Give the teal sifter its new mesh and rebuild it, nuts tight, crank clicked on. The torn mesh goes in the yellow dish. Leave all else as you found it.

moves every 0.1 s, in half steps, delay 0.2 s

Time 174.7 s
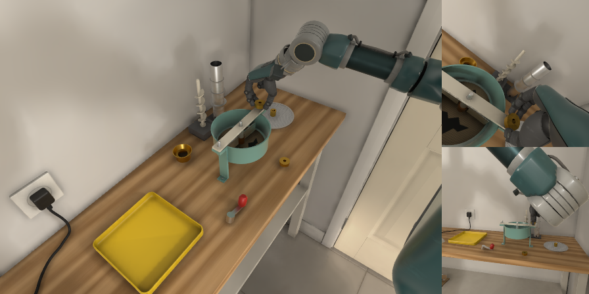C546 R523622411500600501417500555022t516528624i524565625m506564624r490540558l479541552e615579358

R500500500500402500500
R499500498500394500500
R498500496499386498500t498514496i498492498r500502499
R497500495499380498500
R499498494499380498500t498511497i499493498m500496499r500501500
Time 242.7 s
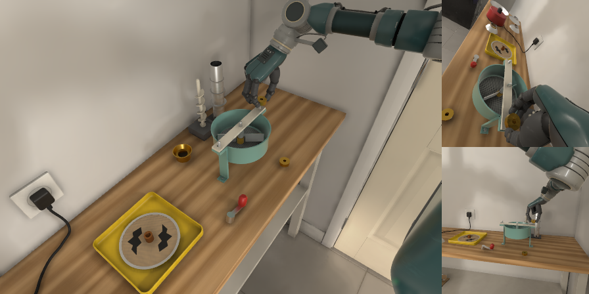C546 R523618410499600501412499452022t515529624i524565625m506565624r490542556l478541551e607563374

hold
R500506496
R500500496
R500490496
R500480496
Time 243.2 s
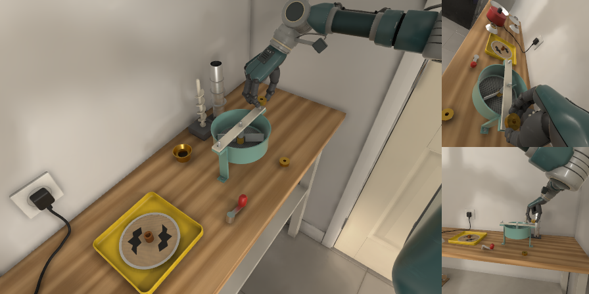C546 R523618410499600501412499452022t515529624i524565625m507566624r490542556l478541551e607563374

R500472496t501512497
R503472496500500500500t501509498i499495499m500495499
R501480497
hold
R498496496t501511497
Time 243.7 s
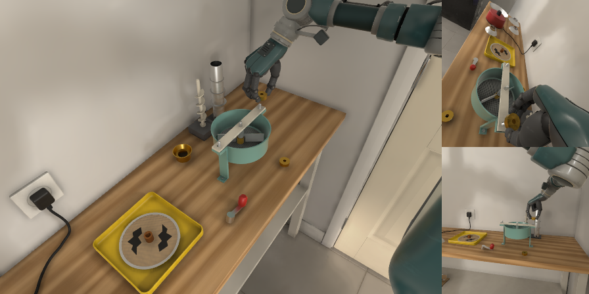C546 R524613410499600501412500452023t515529624i524566625m507566625r490542556l478541551e608561375

Rt501512497i498494498m499494498
Rt501514497
Rt501514496i499493498m500493498
R501500497
R501510497m500493497
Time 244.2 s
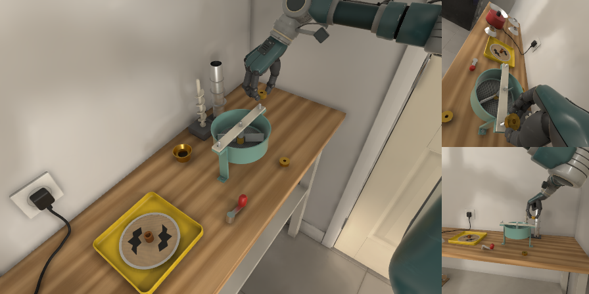C546 R523613410499600501412500452022t515529624i523566625m506566625r490542556l478541551e608561375

R502518495
R502518495
R500512496500500500500
R496508497e495500503
R495506498
